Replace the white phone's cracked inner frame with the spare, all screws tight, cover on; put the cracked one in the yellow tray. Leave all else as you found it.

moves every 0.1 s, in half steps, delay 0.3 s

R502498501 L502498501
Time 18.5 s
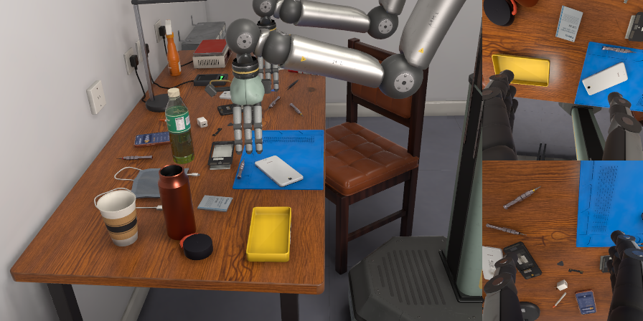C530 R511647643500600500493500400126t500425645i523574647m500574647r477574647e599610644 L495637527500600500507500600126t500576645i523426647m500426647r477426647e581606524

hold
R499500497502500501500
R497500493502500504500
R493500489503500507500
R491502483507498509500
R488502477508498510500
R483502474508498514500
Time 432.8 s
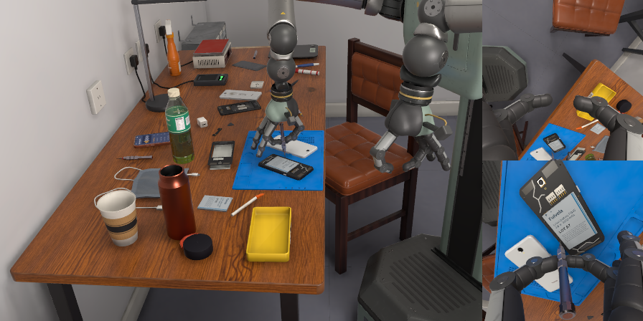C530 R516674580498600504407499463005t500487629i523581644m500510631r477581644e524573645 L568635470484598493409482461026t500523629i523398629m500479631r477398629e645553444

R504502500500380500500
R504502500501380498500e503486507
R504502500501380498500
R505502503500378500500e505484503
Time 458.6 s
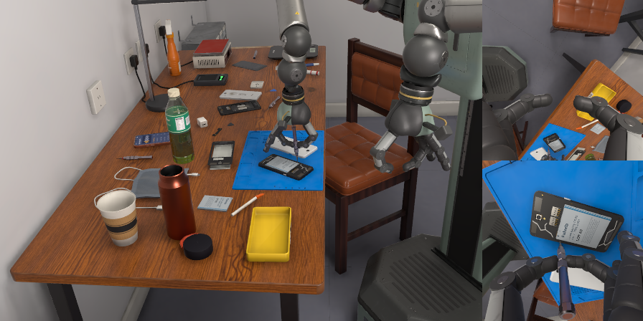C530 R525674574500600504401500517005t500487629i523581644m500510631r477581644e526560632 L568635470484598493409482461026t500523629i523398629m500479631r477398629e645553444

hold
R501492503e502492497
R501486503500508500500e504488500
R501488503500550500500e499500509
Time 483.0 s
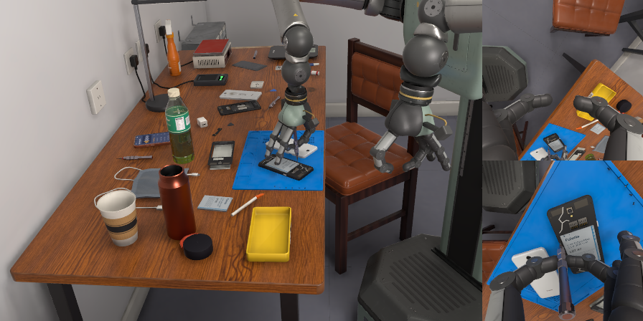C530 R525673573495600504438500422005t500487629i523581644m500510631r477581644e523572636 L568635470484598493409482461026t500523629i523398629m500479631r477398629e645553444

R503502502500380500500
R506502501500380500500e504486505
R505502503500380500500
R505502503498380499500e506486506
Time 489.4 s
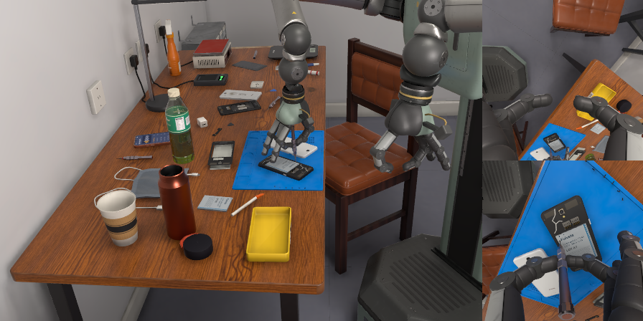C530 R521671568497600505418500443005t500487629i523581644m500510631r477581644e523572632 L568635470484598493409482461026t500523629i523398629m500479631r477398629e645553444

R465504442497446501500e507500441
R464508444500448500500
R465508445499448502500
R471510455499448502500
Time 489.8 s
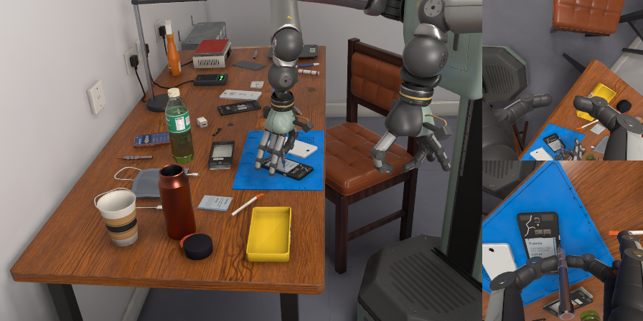C530 R513671554496600503446500416005t500487629i523581644m500510631r477581644e524570619 L568635470484598493409482461026t500523629i523398629m500479631r477398629e645553444

R480508467497450501500
R490504485500468500500
hold
hold
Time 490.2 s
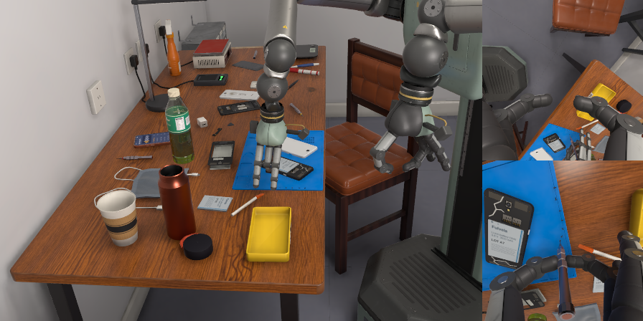C530 R506673543495600501485500401005t500487629i523581644m500510631r477581644e526570609 L568635470484598493409483461026t500523629i523398629m500479631r477398629e645553444

hold
hold
hold
hold
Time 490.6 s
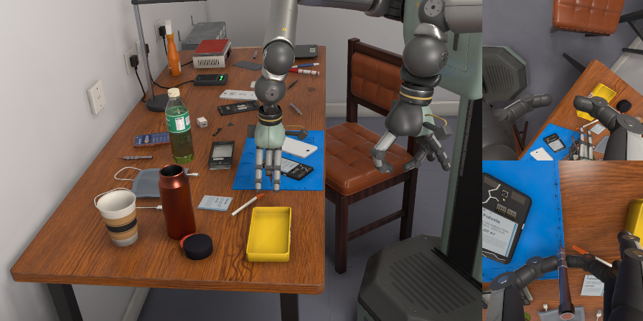C530 R506673543495600501487501401005t500487629i523581644m500510631r477581644e526570608 L568635470484598493409482461026t500523629i523398629m500479631r477398629e645553444

R498502503
R495506504
R493506503
R493504503497500501500
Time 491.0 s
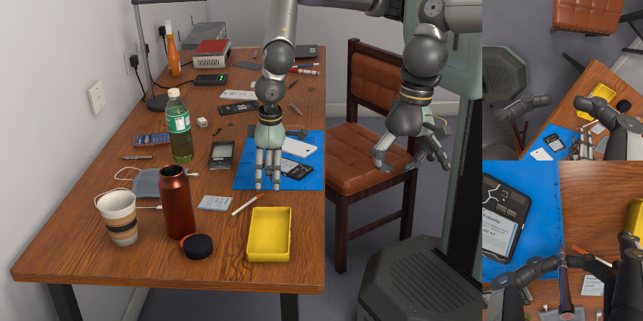C530 R506673543494600501487500401005t500487629i523581644m500510631r477581644e526571608 L568635470484598493409482461026t500523629i523398629m500479631r477398629e645553444

R493502503
R493502503
R495502501
R496500502
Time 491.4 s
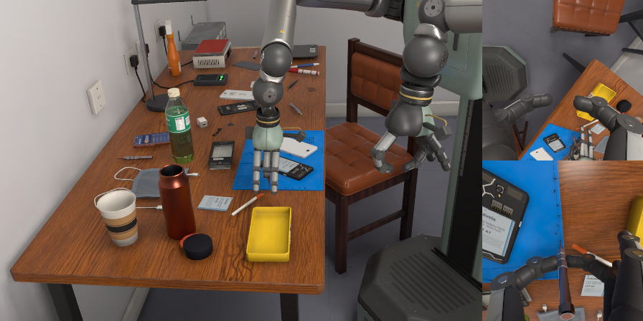C530 R504675543494600500487499401005t500487629i523581644m500510631r477581644e526571609 L568635470484598493409482461026t500523629i523398629m500479631r477398629e645553444

R497498501
R498498499
R499500497
R499500497
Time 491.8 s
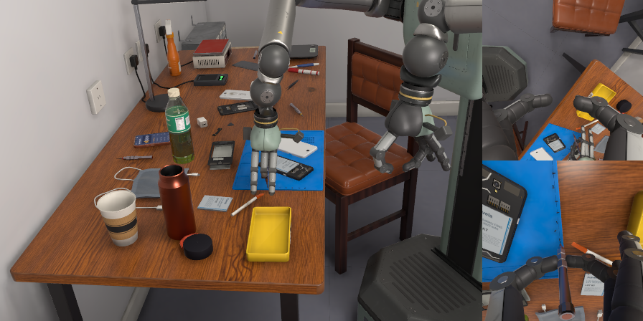C530 R503675543494600500486499401005t500487629i523581644m500510631r477581644e526572608 L568635470484598493409483461026t500523629i523398629m500479631r477398629e645553444

R500498496
R501496498
R500490500
R499486502
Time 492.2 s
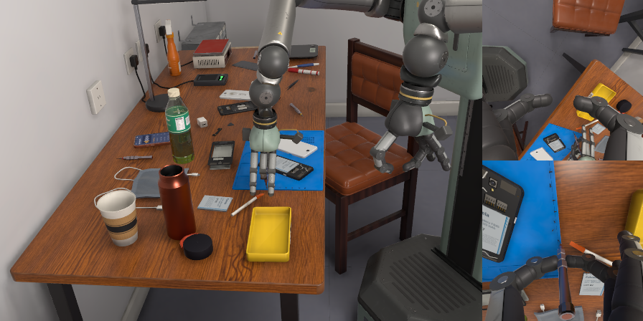C530 R502675542494600500487499401005t500487629i523581644m500510631r477581644e526572607 L568635470484598493409483461026t500523629i523398629m500479631r477398629e645553444

R497486512e502488501
R497488521
R497490517
hold
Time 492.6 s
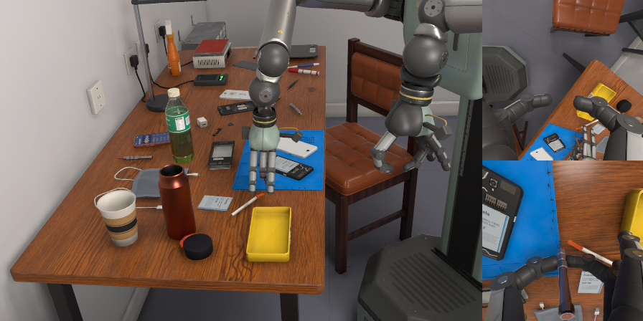C530 R502673542494600500487500401005t500487629i523581644m500510631r477581644e526571607 L568635470484598493409482461026t500523629i523398629m500479631r477398629e645553444

hold
hold
hold
hold
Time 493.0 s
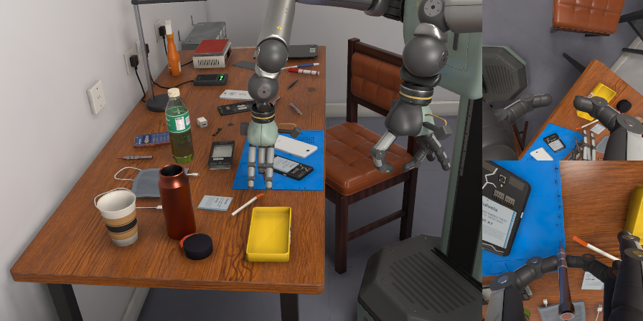C530 R501672544494600500487499401005t500487629i523581644m500510631r477581644e526569609 L568635470484598493409483461026t500523629i523398629m500479631r477398629e645553444

R519504500
R533508496501502498500
R525504496
hold
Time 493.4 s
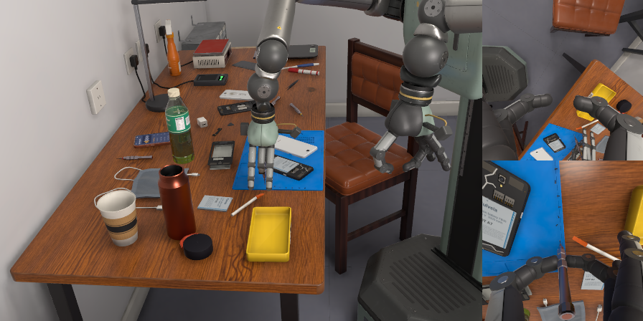C530 R504673544495600500486500401005t500487629i523581644m500510631r477581644e526570609 L568635470484598493409483461026t500523629i523398629m500479631r477398629e645553444

hold
hold
hold
hold
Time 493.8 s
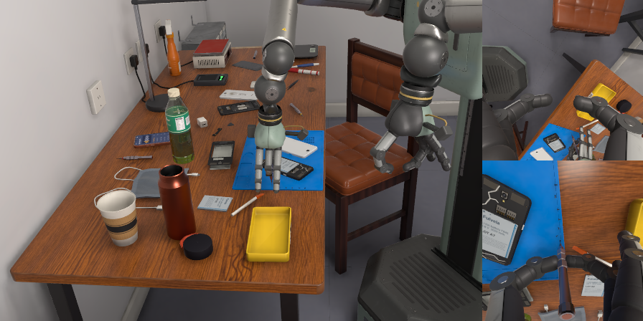C530 R506673543495600501486500401005t500487629i523581644m500510631r477581644e526570608 L568635470484598493409482461026t500523629i523398629m500479631r477398629e645553444

hold
hold
R498502503
R495506504
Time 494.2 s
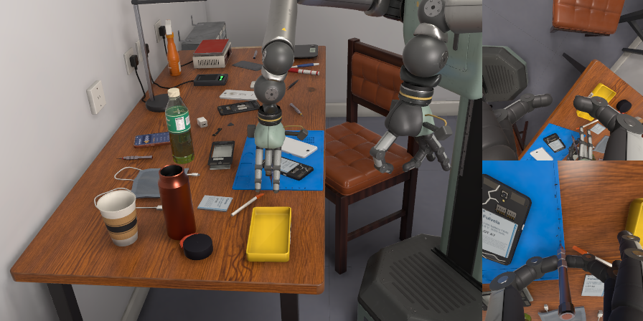C530 R506673543495600501486500401005t500487629i523581644m500510631r477581644e526570608 L568635470484598493409482461026t500523629i523398629m500479631r477398629e645553444

R493506503
R495502501
R495502501
R493502503
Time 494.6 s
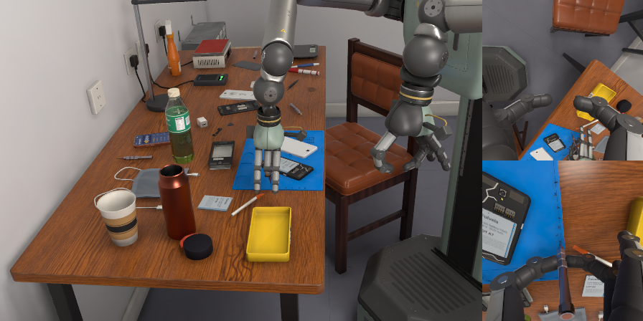C530 R505675543495600501486500401005t500487629i523581644m500510631r477581644e526571608 L568635470484598493409483461026t500523629i523398629m500479631r477398629e645553444

R493500503
R496498502499500502500
R497498501
R498498499
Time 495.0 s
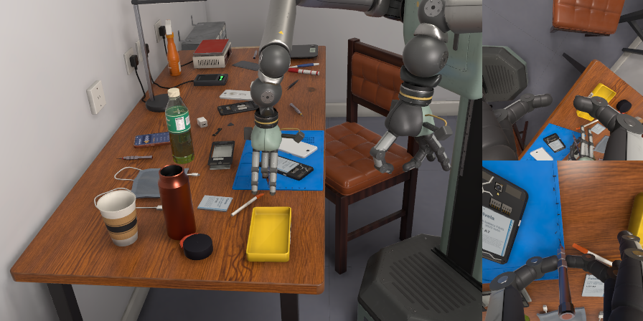C530 R503675543495600501486500401005t500487629i523581644m500510631r477581644e526572608 L568635470484598493409483461026t500523629i523398629m500479631r477398629e645553444

R499500497
R500500496
R499498497
R499496497m500467467
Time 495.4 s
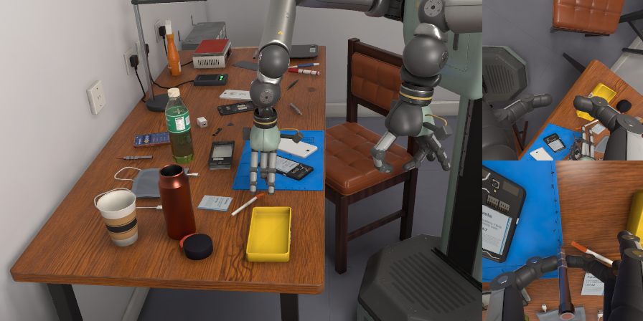C530 R502675543494600501486500401005t500487629i523581644m500510631r477581644e526572607 L568635470484598493409482461026t500523629i523398629m500479631r477398629e645553444

R498492499
R499486502
R497484512
R497486521
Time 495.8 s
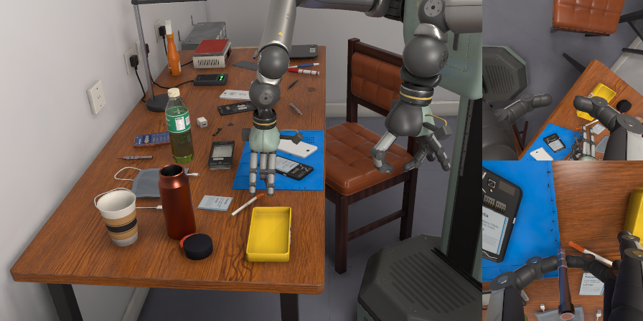C530 R502674542494600501486500401005t500487629i523581644m500510631r477581644e526572606 L568635470484598493409483461026t500523629i523398629m500479631r477398629e645553444

R499492518
hold
hold
hold
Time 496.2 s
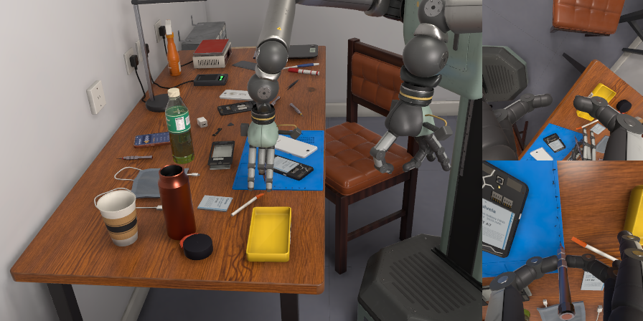C530 R501672544494600500486500401005t500487629i523581644m500510631r477581644e526570609 L568635470484598493409482461026t500523629i523398629m500479631r477398629e645553444

R531492523500518500500
R562486544500538500500e493490543
R573482553500546500500e494488550
R574484551501546498500e494496541
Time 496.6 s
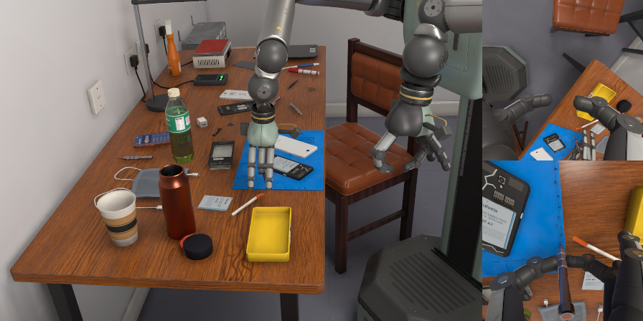C530 R504672546495600501481500402005t500487629i523581644m500510631r477581644e526570611 L568635470484598493409483461026t500523629i523398629m500479631r477398629e645553444

R570492546501544498500e494504538
R563502542500544500500e494508534
R561506543500546500500e494510529
R561506543501546498500
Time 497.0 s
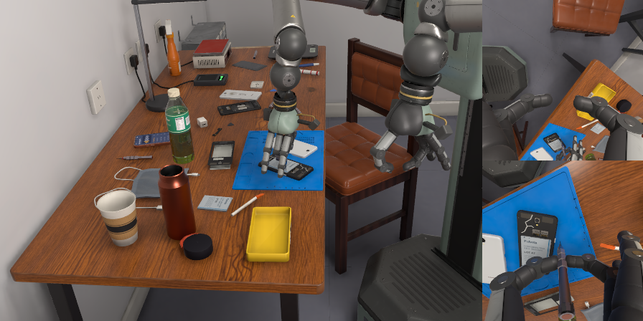C530 R520669556495600503449500414005t500487629i523581644m500510631r477581644e524568622 L568635470484598493409482461026t500523629i523398629m500479631r477398629e645553444

R546508532501544498500
R531510523500542500500
R514506511500526500500
R505502503500510500500
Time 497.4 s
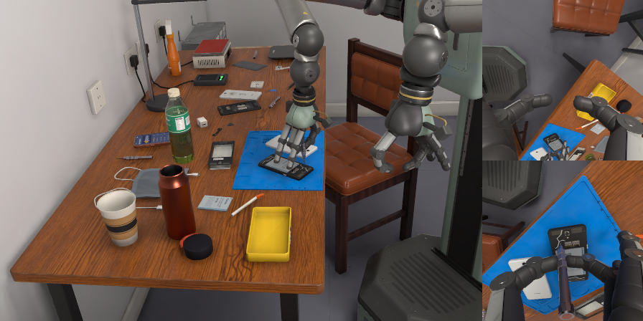C530 R532671564496600504423500436005t500487629i523581644m500510631r477581644e523571628 L568635470484598493409482461026t500523629i523398629m500479631r477398629e645553444

R502500501
hold
R501498503
hold
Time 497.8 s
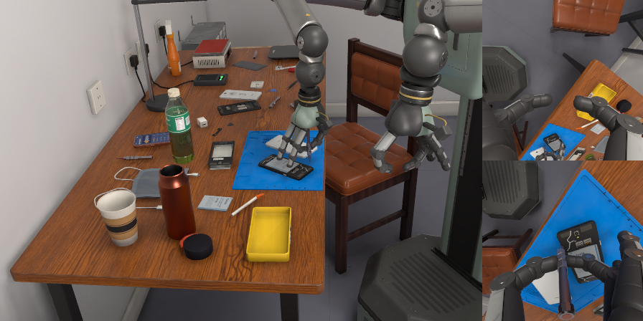C530 R533672566497600505416500446005t500487629i523581644m500510631r477581644e523572628 L568635470484598493409483461026t500523629i523398629m500479631r477398629e645553444

R501504503
R503512502
R503514502
hold
R502502501500474500500
R502502501501426498500e503488495
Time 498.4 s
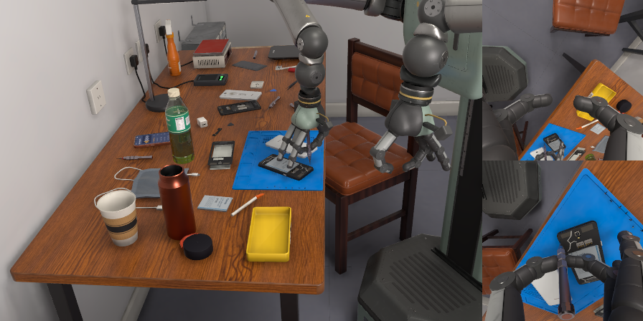C530 R534674566497600505416500446005t500487629i523581644m500510631r477581644e523573628 L568635470484598493409482461026t500523629i523398629m500479631r477398629e645553444

R503502499500394500500
R504502500498382499500e504482505
R504502500498380499500
R503502502500378500500
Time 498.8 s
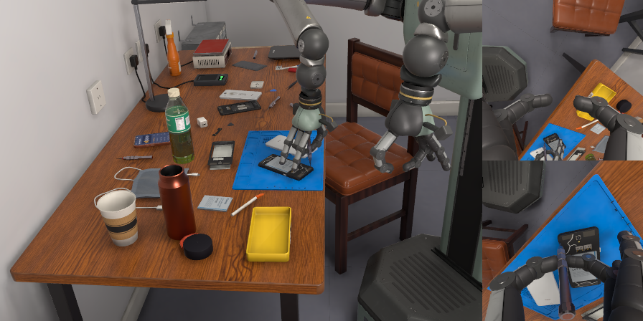C530 R534674565496600504440500420005t500487629i523581644m500510631r477581644e523571628 L568635470484598493409483461026t500523629i523398629m500479631r477398629e645553444

R505502503500378500500e503486507
R505502503498380499500
R505502503498380499500e504486509
R504502505500378500500
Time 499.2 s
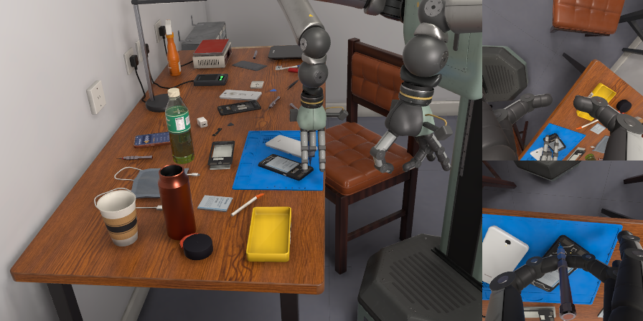C530 R534674565495600499524500403005t500487629i523581644m500510631r477581644e524567629 L568635470484598493409482461026t500523629i523398629m500479631r477398629e645553444

R504502505500380500500e505486503
R504502505498380499500
R503502507498380499500e505484503
R503502507498380499500
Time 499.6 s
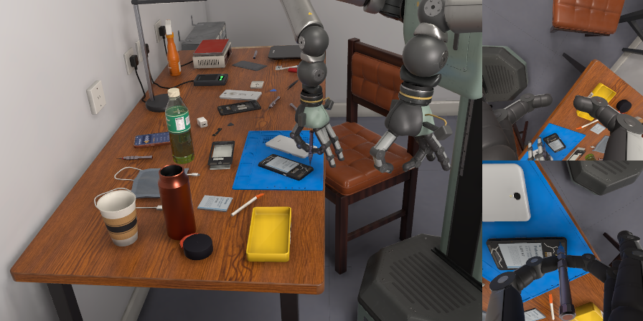C530 R535674565498600495595500468005t500487629i523581644m500510631r477581644e525564631 L568635470484598493409483461026t500523629i523398629m500479631r477398629e645553444

R501502505500380500500
R501502505500378500500e507480483
R499502506500380500500
R499502506499380497500e499502490
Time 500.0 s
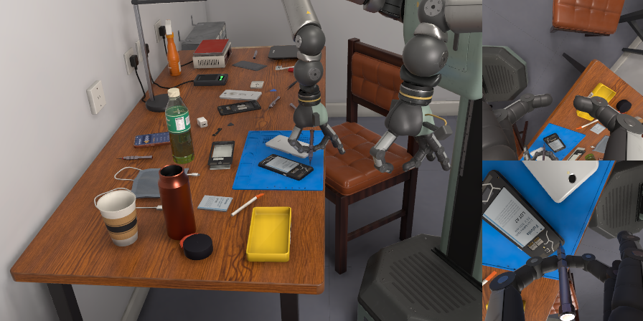C530 R536674566502600495590500544005t500487629i523581644m500510631r477581644e526560631 L568635470484598493409482461026t500523629i523398629m500479631r477398629e645553444

R498502503499380497500e490524497
R498502503498380499500
R498502503500378500500e497512486
R499502502500380500500
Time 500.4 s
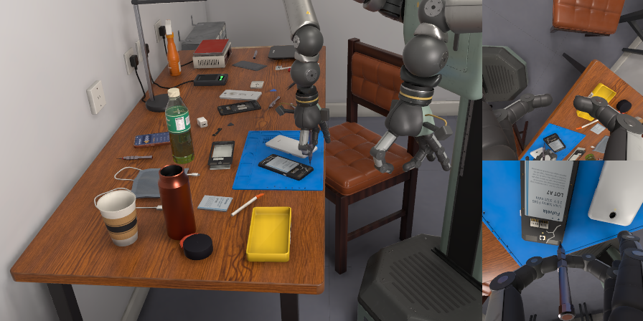C530 R535674567505600499522500598005t500487629i523581644m500510631r477581644e527560629 L568635470484598493409482461026t500523629i523398629m500479631r477398629e645553444

R499502502500380500500
R497502501500380500500e501502479
R498502499501378498500
R498502499499380497500
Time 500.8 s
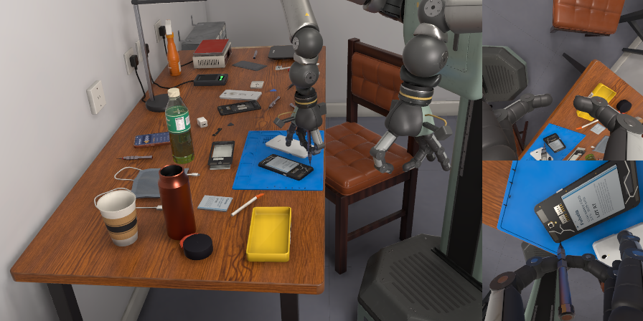C530 R534674567504600503438500579005t500487629i523581644m500510631r477581644e527559625 L568635470484598493409482461026t500523629i523398629m500479631r477398629e645553444

R500502500498406499500
R502502501500454500500
hold
hold
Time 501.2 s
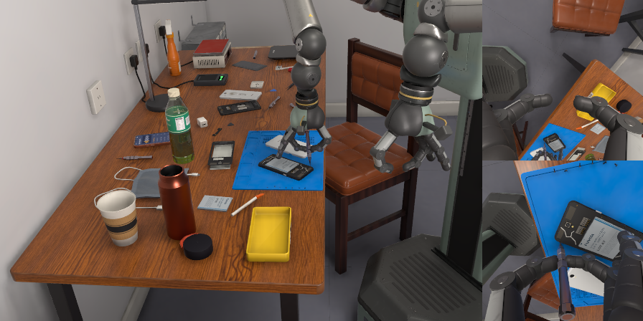C530 R533674566500600505400500497005t500487629i523581644m500510631r477581644e528557622 L568635470484598493409482461026t500523629i523398629m500479631r477398629e645553444

hold
R501492503
R501486503500508500500
R501488503499550502500
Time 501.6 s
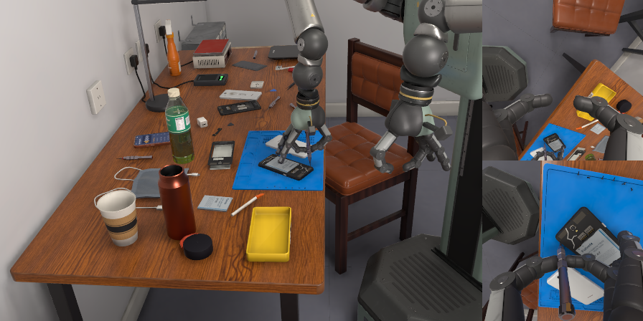C530 R533674566500600506400500492005t500487629i523581644m500510631r477581644e528557621 L568635470484598493409482461026t500523629i523398629m500479631r477398629e645553444

R503494507499594502500
R503498507500614500500e489522522
R504498505500618500500
R505498503500618500500
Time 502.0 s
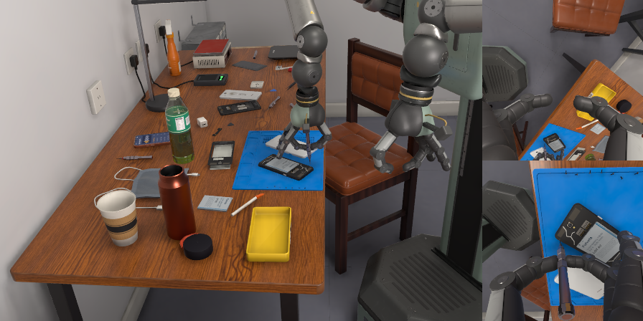C530 R534672566501600505404500527005t500487629i523581644m500510631r477581644e527558624 L568635470484598493409482461026t500523629i523398629m500479631r477398629e645553444

R505500503500620500500
R506500501500618500500e492522521
R506498501502618501500
R504498500502618501500
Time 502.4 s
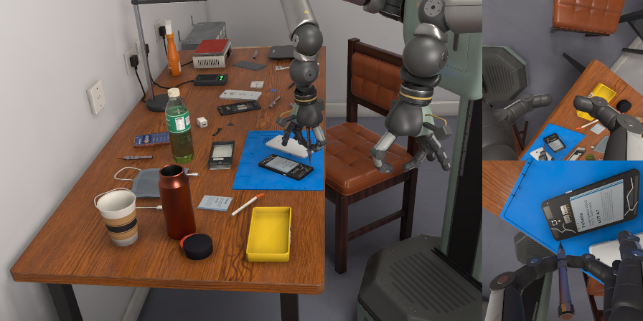C530 R534672567505600502461500592005t500487629i523581644m500510631r477581644e525564630 L568635470484598493409482461026t500523629i523398629m500479631r477398629e645553444

R504500500500618500500
R505500499500618500500e495520516
R504498498502620501500
R502498497502616501500
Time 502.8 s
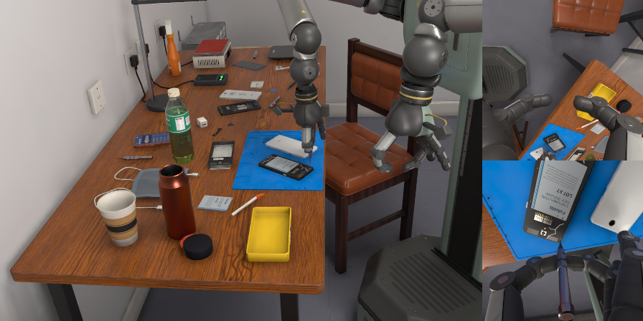C530 R535672566505600497557500582005t500487629i523581644m500510631r477581644e524569635 L568635470484598493409483461026t500523629i523398629m500479631r477398629e645553444

R502500497500618500500e497516501
R501500498500620500500
R499498497501618503500
R500498500502618501500e497508489
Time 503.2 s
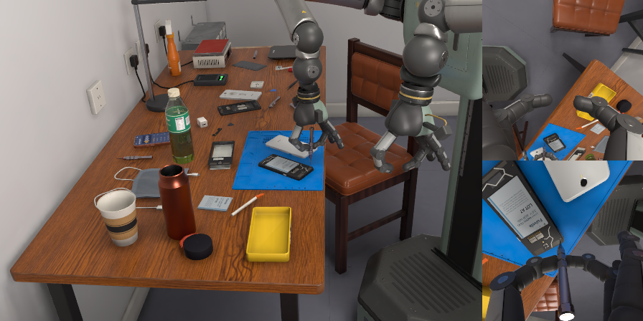C530 R535672566501600495598500519005t500487629i523581644m500510631r477581644e523572636 L568635470484598493409483461026t500523629i523398629m500479631r477398629e645553444

R498498499500620500500e502488480
R498498499500620500500e502486480
R498498499500618500500e504480477
R497498501500618500500e503486479
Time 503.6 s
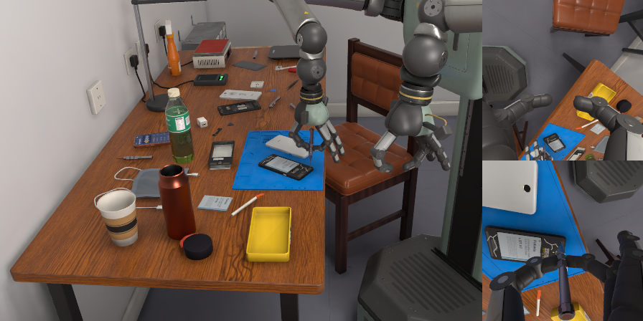C530 R535672565497600496576500435005t500487629i523581644m500510631r477581644e523573634 L568635470484598493409482461026t500523629i523398629m500479631r477398629e645553444

R496498502501618503500e502494478
R497500505502618501500e502490480
R498500503500620500500
R498498503500620500500e499508495
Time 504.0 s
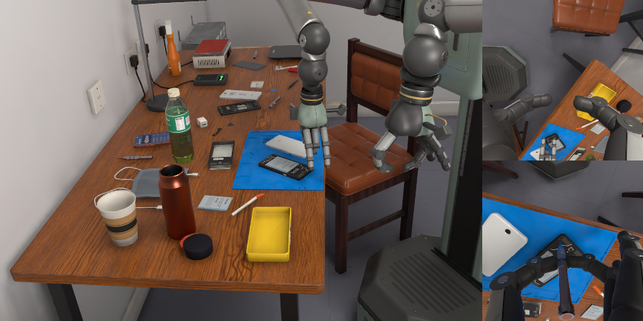C530 R534672565494600501488500401005t500487629i523581644m500510631r477581644e523570630 L568635470484598493409482461026t500523629i523398629m500479631r477398629e645553444

R499498506500612500500
R500498504499568502500
R501500503499524502500
hold
